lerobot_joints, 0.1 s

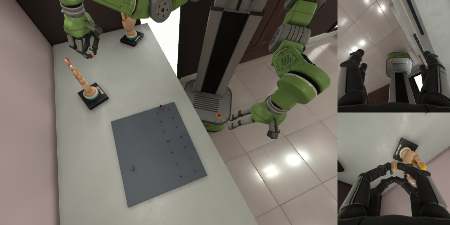R joints 41 17 50 59 95 165 70, 456 -564 232, 2 -20 -98, 98 -19 6, 8, tips 19 -11 146, 18 13 146, -18 6 146, -18 -4 145. L joints -11 14 35 64 120 148 -139, 562 106 101, 0 0 -100, 0 -100 0, 126, tips 18 74 147, 18 -74 147, -18 -74 147, -18 74 147. Torso joints 749. Base. Camera 861 -134 638, -47 -13 -87, -24 97 -1
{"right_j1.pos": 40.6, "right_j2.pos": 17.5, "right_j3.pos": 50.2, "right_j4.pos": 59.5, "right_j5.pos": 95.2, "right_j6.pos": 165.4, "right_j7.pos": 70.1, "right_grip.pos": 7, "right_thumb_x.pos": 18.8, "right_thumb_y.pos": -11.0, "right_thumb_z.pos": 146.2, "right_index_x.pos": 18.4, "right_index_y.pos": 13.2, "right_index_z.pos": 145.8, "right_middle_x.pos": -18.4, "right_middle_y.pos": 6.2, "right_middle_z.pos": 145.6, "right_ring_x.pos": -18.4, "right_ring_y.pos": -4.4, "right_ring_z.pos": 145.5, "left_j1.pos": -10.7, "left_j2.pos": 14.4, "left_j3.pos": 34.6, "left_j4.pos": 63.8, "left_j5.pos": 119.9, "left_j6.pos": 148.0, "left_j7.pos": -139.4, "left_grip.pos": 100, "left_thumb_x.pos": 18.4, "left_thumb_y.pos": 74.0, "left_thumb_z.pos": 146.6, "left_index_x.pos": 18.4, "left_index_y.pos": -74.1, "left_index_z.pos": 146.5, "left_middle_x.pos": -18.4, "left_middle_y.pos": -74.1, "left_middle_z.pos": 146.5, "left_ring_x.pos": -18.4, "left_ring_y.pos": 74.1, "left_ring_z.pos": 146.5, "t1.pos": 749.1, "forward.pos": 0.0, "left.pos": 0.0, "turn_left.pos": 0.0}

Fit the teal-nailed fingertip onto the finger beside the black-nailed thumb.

{"right_j1.pos": 41.5, "right_j2.pos": 24.8, "right_j3.pos": 47.6, "right_j4.pos": 53.0, "right_j5.pos": 92.9, "right_j6.pos": 165.3, "right_j7.pos": 77.8, "right_grip.pos": 0, "right_thumb_x.pos": 18.8, "right_thumb_y.pos": 1.8, "right_thumb_z.pos": 140.6, "right_index_x.pos": 18.4, "right_index_y.pos": -6.0, "right_index_z.pos": 137.3, "right_middle_x.pos": -18.4, "right_middle_y.pos": -10.6, "right_middle_z.pos": 136.6, "right_ring_x.pos": -18.4, "right_ring_y.pos": 13.2, "right_ring_z.pos": 136.5, "left_j1.pos": -10.7, "left_j2.pos": 14.4, "left_j3.pos": 34.5, "left_j4.pos": 63.8, "left_j5.pos": 119.9, "left_j6.pos": 147.9, "left_j7.pos": -139.4, "left_grip.pos": 100, "left_thumb_x.pos": 18.4, "left_thumb_y.pos": 74.0, "left_thumb_z.pos": 146.6, "left_index_x.pos": 18.4, "left_index_y.pos": -74.1, "left_index_z.pos": 146.5, "left_middle_x.pos": -18.4, "left_middle_y.pos": -74.1, "left_middle_z.pos": 146.5, "left_ring_x.pos": -18.4, "left_ring_y.pos": 74.1, "left_ring_z.pos": 146.5, "t1.pos": 749.1, "forward.pos": -0.1, "left.pos": -0.1, "turn_left.pos": 0.0}
